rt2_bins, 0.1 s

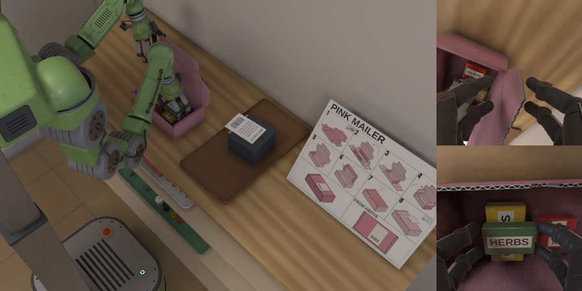R 494 3 905, 11 0 -99, 1 100 0, 73, tips 18 -45 147, 18 44 147, -18 44 146, -18 -45 147. L 557 160 1004, 13 -27 -96, 91 41 0, 42, tips 18 29 147, 18 -29 146, -18 -29 147, -18 29 147. Base. Camera -137 -885 2110, 42 44 -80, 72 -69 0

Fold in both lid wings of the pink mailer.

0 128 128 128 128 128 128 99 128 128 128 128 128 128 128 128 128 128 128 128 128 128 128 128 128 128 171 128 128 128 128 128 128 128 128 128 128 128 128 128 128 128
